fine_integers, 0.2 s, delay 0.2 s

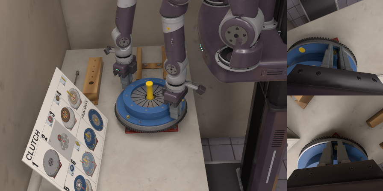R 421 -71 87, 0 0 -100, -50 -86 0, 16. L 237 104 86, 0 -1 -100, 49 87 0, 16. Base. Camera 298 1097 1023, 4 -76 -65, -100 0 -6
42097,-7108,8678,30323,-8161,-73,1580,23719,10429,8591,8030,30337,-69,1584,0,0,0

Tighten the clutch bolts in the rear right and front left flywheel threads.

42153,-6906,8669,31052,-4546,-112,0,23628,10266,8575,4562,31105,-209,0,4,-7,-2
